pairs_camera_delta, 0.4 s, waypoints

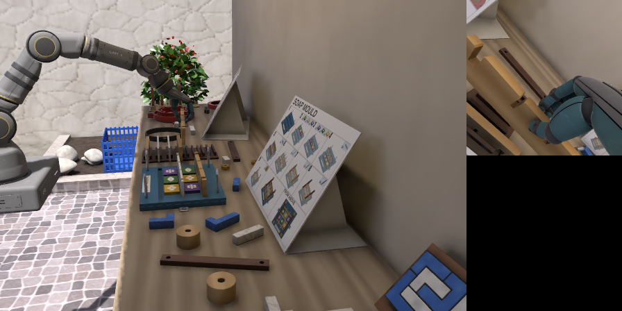R -176 -125 1461, 1 95 31, 98 -6 16, 8, tips 13 29 104, 18 50 105, 4 49 105. Base. Camera 490, 0 -95 -32

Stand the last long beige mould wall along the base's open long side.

position x=-22 y=+51 z=-147 rotation rx=-1.1 ry=-0.8 rz=-1.5 grip=-8 thumb thumb_x=+0 thumb_y=+9 thumb_z=-3 index index_x=+0 index_y=-4 index_z=-2 middle middle_x=+0 middle_y=-4 middle_z=-1 | base forward=+0 left=+0 turn_left=+0.0
